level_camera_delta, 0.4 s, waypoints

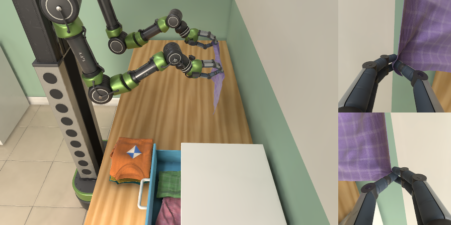R 215 641 978, 98 16 14, 18 -98 -8, 0, tips 0 -2 144, 12 3 147, -12 4 147. L 222 628 1214, 96 19 -18, -18 98 6, 0, tips 0 3 145, 12 -3 147, -12 -3 148. Base. Camera 1765, -1 67 74, 100 1 0

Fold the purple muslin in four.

R499493498493501504500t500522486i500482491m500481489 L499508500494498504501t500477486i500519490m500521488 B500500500
